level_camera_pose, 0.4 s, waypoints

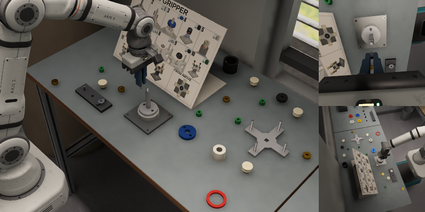R -63 928 1033, -1 100 -1, -72 -1 -70, 7. Base. Camera 1068, 0 71 70, 100 0 0
R484732508499600499428499430007 B500500500

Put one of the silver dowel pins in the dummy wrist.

R485744507499600499429499430000
